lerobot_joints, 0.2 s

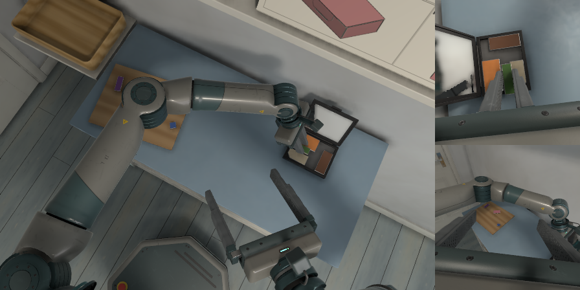R joints 74 20 -32 139 -107 90 50, 467 39 411, 39 81 -45, 85 -50 -17, 128. L joints 84 19 -92 70 -81 62 -30, 742 -12 53, 8 -43 -90, -98 -20 1, 20. Torso joints 650. Base. Camera 368 23 1045, 20 17 -97, 64 -77 0
{"right_j1.pos": 74.4, "right_j2.pos": 20.3, "right_j3.pos": -32.2, "right_j4.pos": 138.9, "right_j5.pos": -106.8, "right_j6.pos": 89.7, "right_j7.pos": 49.7, "right_grip.pos": 100, "left_j1.pos": 84.0, "left_j2.pos": 18.6, "left_j3.pos": -91.5, "left_j4.pos": 70.4, "left_j5.pos": -81.0, "left_j6.pos": 61.7, "left_j7.pos": -30.2, "left_grip.pos": 16, "t1.pos": 650.3, "forward.pos": 0.0, "left.pos": 0.0, "turn_left.pos": 0.0}

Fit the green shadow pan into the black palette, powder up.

{"right_j1.pos": 74.3, "right_j2.pos": 20.3, "right_j3.pos": -32.2, "right_j4.pos": 138.9, "right_j5.pos": -106.8, "right_j6.pos": 89.7, "right_j7.pos": 49.7, "right_grip.pos": 100, "left_j1.pos": 83.3, "left_j2.pos": 16.9, "left_j3.pos": -91.7, "left_j4.pos": 68.3, "left_j5.pos": -81.6, "left_j6.pos": 60.8, "left_j7.pos": -30.5, "left_grip.pos": 9, "t1.pos": 650.3, "forward.pos": 0.0, "left.pos": 0.0, "turn_left.pos": 0.0}
